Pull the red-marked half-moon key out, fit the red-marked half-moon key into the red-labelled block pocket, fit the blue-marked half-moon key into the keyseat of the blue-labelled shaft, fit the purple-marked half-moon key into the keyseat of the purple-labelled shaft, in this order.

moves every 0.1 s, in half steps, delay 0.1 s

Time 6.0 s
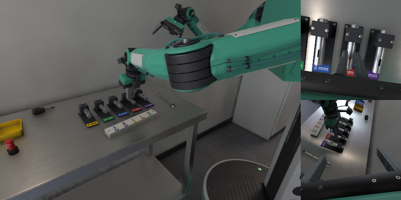C527 R514536502434552447426459553110e617563562 L473594448482595527582500557014e522527349

hold
L502498500500500500486
hold
hold
hold
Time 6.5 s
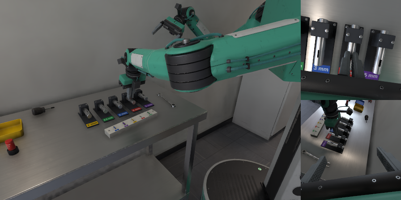C527 R514536502433552447426459553110e617563562 L473594448482595527582500557003e522527350

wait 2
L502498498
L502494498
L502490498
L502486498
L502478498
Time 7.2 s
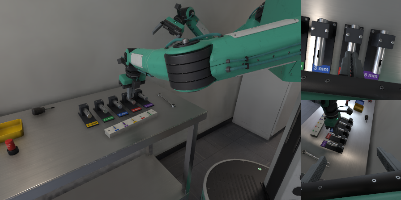C527 R514536502434553447426459553110e617563562 L473594448482595526583500556003e522527350

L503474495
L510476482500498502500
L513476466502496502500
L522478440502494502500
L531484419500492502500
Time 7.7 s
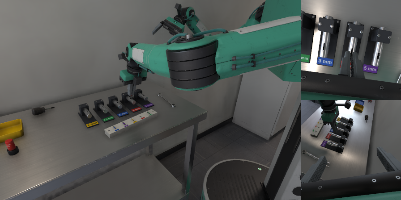C527 R514536503434552447426459553110e617563562 L474588445480594527582501558004e522524345

L537498404500492500500
L539512402500490498500
L535528416500492498500
L525534438500494498500
L517534463
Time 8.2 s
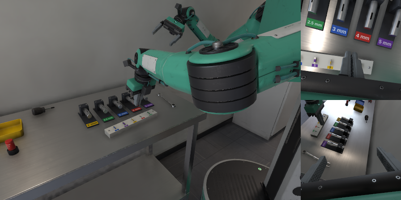C527 R514536502433552447426459553110e617563562 L483589422478594526577501564003e529524322

L509526480498498498500
hold
L502502498
hold
hold
L506506497
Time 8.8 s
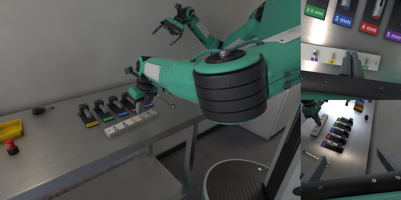C527 R514536502434552447426459553110e617563562 L485595416479595524576500565003e531526318

L509514495
L507516493e502502498
L503510495
L502504500
L502502500
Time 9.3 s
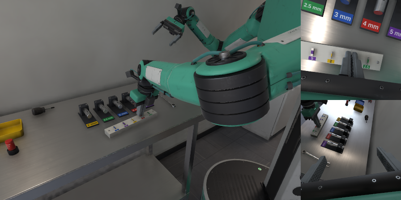C527 R514536502433553447426459553110e617563562 L486598416479595524576500565003e531527317

hold
L500502498
L497502496
hold
L499500496
L502500498500500500500
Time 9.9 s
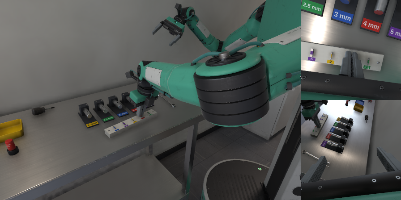C527 R514536502433552447426459553110e617563562 L486599416479595525576500565003e531527318

L502502498
L502502500
L502502500
hold
hold
L502498500
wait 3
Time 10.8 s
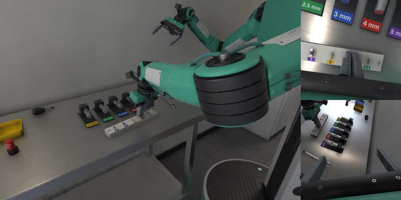C527 R514536502434553447426459553110e617563562 L486599416479595524576500565003e531527318

L502498498500500500511
hold
hold
hold
L502494500
L502486500
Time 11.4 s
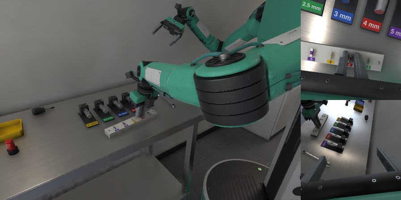C527 R514536502434553447426459553110e617563562 L486599415479595524576500565014e531527318

L497476496500500502500
L488470488501500504500
L474470475496500503500
L456476460490500497500
L441484444483500492500
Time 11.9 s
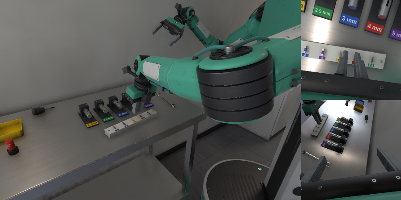C527 R514536502433552447426459553110e617563562 L482593412478595522576502565014e531524316

L432494435478500487500
L434504435477498483500
L445510443479498479500
L464516457483500478500
L480518473488500484500
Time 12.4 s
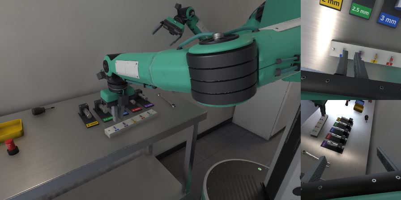C527 R514536502434553447426459553110e617563562 L465594396493600505576502565014e528521322

L492514485492500489500
L499506494
hold
hold
hold
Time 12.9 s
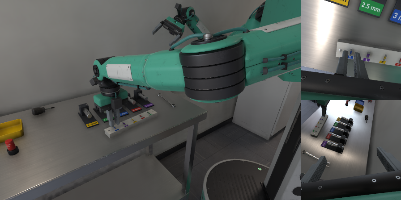C527 R514536502434553447426459553110e617563562 L464596394500600500576500565014e526522327

L502508498
L502518498
L502516500
L500508500
hold
hold
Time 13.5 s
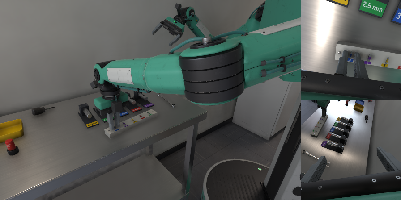C527 R514536502434553447426459553110e617563562 L463600394500600500576500565014e526523328

L502498500500500500486
hold
hold
hold
hold
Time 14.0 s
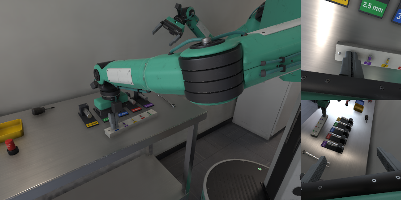C527 R514536502434553447426459553110e617563562 L463600394500600500576500565002e526523328

hold
L502490498
L502480500500500502500
L497468508504500514500
L493460523506500525500
L491456548509502533500
L488456572511506533500
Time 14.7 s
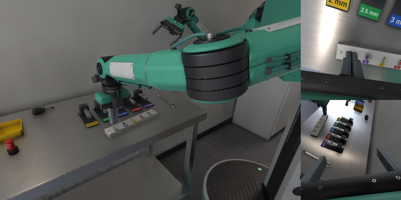C527 R514536502434553447426459553110e617563562 L463595395493600501576504565002e527521325

L487464593510508527500e484488541
L488476603509508519500
L493490606505508505500
L496500602499508490500
L498508587493506477500
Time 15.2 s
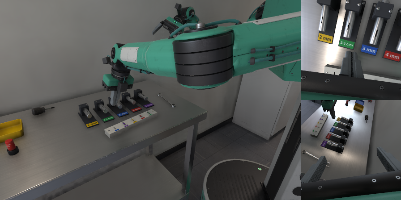C527 R514536502434553447426459553110e618563562 L459587420472595510578516561002e523519336

L503516566488504469500
L508518541485504468500
L509514521488502471500
L507506505492500483500
hold
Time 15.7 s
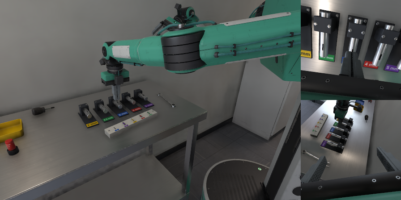C527 R514536503434553447426459553110e618563562 L459591436498600501582501557002e520521365

hold
hold
L502504498
L502510498
L502512498
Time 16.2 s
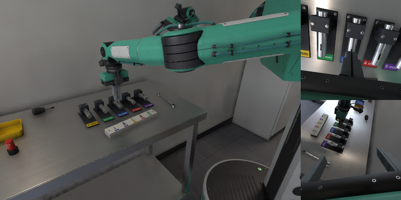C527 R514536502433553447426459553110e618563562 L460591436500600500582500557002e520521367

L502510498
L502512498
L502518498
L502524498
L503528495
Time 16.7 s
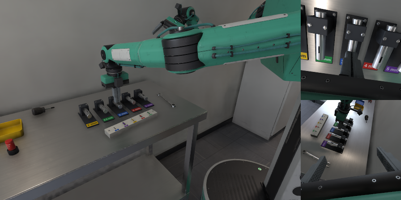C527 R514535502433552447426459553110e618563562 L460594437500600500582500557002e521523368

L503528495
L502524498
L502510498
L502498498
L502496498
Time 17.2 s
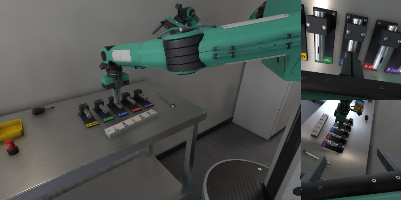C527 R514536502433552447426459553110e617563562 L460595436500600500582500557002e521523368

L502494498
hold
hold
L504498497
hold
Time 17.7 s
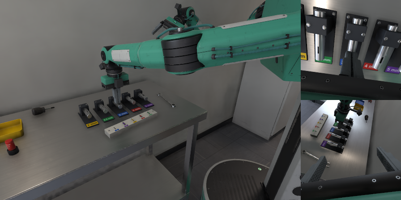C527 R514536502433552447426459553110e618563562 L460595436500600499582500557002e521523367

hold
hold
L504498497500500498512
hold
L502498498500500500500
hold
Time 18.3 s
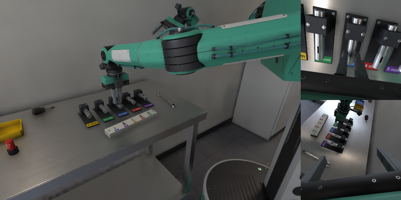C527 R514536502433552447426459553110e618563562 L460595436501600499582500557014e521523367

R502498498
L502490498
L502480498502500502500
L501474490506500511500
L501470478511498523500
L506470457514496530500
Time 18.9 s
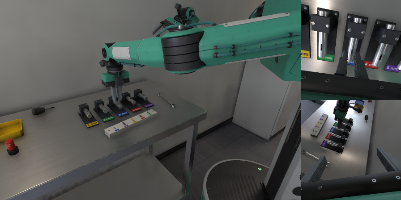C527 R514536503434552447426459553110e618563562 L460592436497600501582502557014e520522364

L513474437515496534500
L521484422512494529500
L526492413506492517500
L530506411501492504500
L532518411497492490500
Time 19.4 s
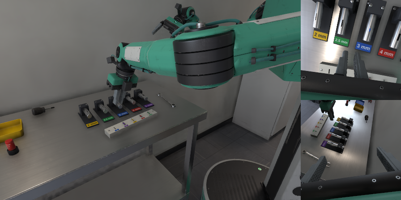C527 R514536502433552447426459553110e618563562 L464587417471595510576517562014e523518333

L531530423493494477500
L528534441490496469500
L521532463489498467500
L515524480490498469500
L509514491493500479500
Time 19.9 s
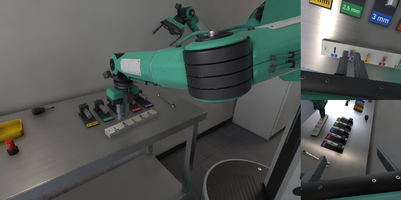C527 R514536502434553447426459553110e618563562 L471595401493600502576504565014e527520324

L506504497497500490500
hold
hold
L500510500
L500520500
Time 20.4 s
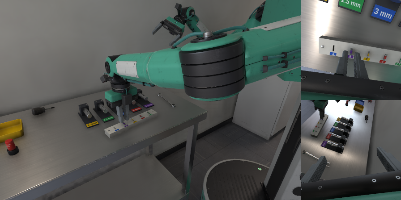C527 R514536502434552447426459553110e618563562 L472596400500600500576500565014e526521327

L502518500
L502508500
L502502500
hold
L502498500500500500486
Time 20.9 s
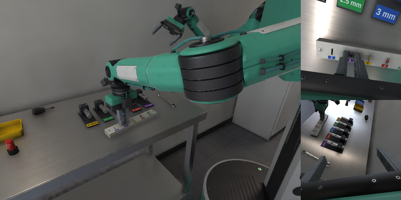C527 R514536502434553447426459553110e618563562 L471600400500600500576500565014e526523328

hold
hold
hold
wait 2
L502490498
L502480500502500502500
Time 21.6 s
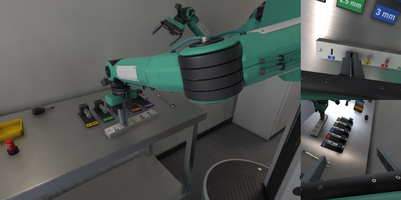C527 R514536502434553447426459553110e618563562 L471600401500600500576500565004e526523328

L504468512504500512500
L504462528507502523500
L509458551510502531500
L517460574513504533500
L522466596514506528500e488488528
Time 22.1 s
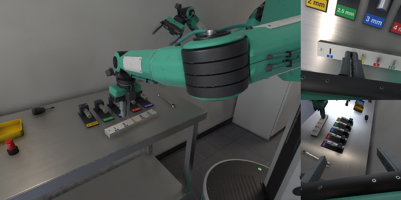C527 R514536502434552447426459553110e618563562 L472592407486599504576508565004e526520325

L527474605513506522500e484496545
L531484607510506513500e482508561
L536490608506508501500e481510577
L537498606501508490500e481508592
L539504602494506483500
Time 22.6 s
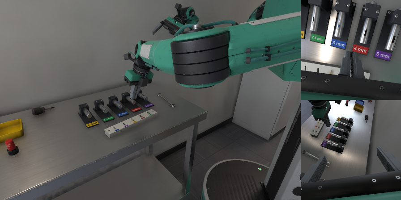C527 R514536502434553447426459553110e618563562 L479586434471595515578514561004e522519338

L536512584488504475500
L532514566484504470500
L524514541482502472500
L517512522482502476500
L509508505
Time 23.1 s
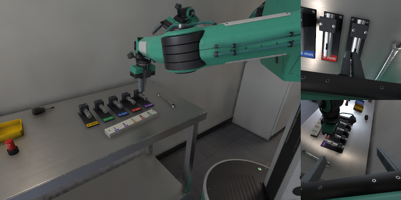C527 R514536503433553447426459553110e617563562 L487589455494600504582503557004e520521365

L504502499497500496500
hold
hold
L502504498
L504512497
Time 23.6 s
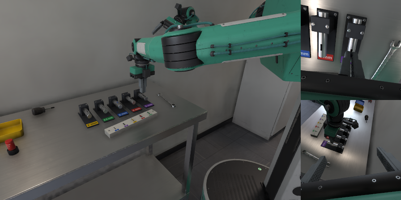C527 R514536502433552447426459553110e617563562 L489591456500600500582500557004e520522370

L504512497
L502510498
L502512498
L502516498
L502522498
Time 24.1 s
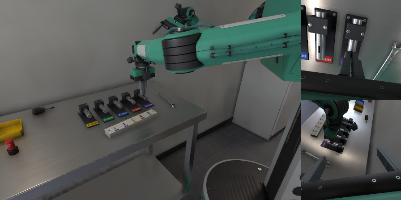C527 R514536502433552447426459553110e617563562 L489594456499600500582500557004e521523370

L502526498
L502524498500500498500
L502518498
L502508498
L502498498
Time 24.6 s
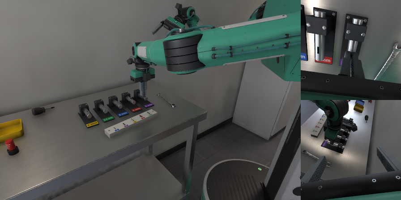C527 R514536502433552447426459553110e617563562 L489595456500600500582500557004e521524371

L502494498
hold
hold
hold
L502498498
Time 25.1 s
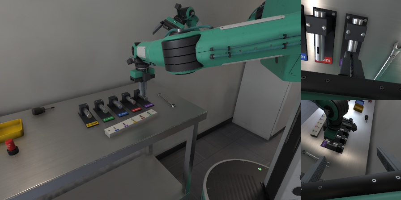C527 R514536502433552447426459553110e617563562 L489595456500600500582500557004e521524370

hold
hold
hold
L502498498500500500510
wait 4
L502490498
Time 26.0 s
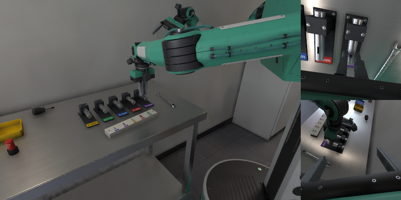C527 R514536502434552447426459553110e617563562 L489595456500600500582500557014e521524370

L502480498
L502466498503500504500
L504456497505500507532
L507444495510500513500
L513438490515500518540
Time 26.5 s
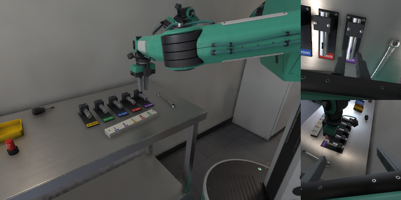C527 R514536502434552447426459553110e617563562 L489587456496600502582502557031e520521368

L518434483518500524536
L525432480520500525540
L531438477517500522532
L533446475512500516500
L529460478507500509500
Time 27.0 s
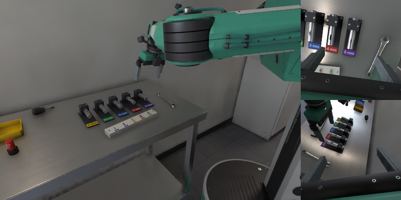C527 R514536502433552447426459553110e617563562 L495571452476596517581510558110e519513351

L522472483503500504500
L515486490
L507494495500500500500
hold
hold
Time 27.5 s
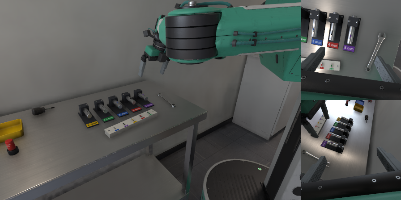C527 R514536502434552447426459553110e617563562 L499566449473594519581511558110e520510346

hold
hold
hold
hold
hold
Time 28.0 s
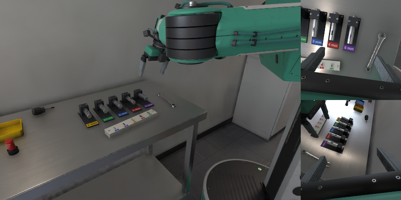C527 R514536502434552447426459553110e617563562 L499566449473594519581511558110e520510346

hold
hold
hold
hold
hold
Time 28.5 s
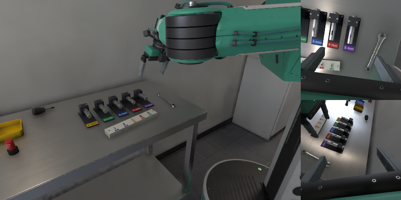C527 R514536502434552447426459553110e617563562 L499566449473594519581511558110e520510346

done
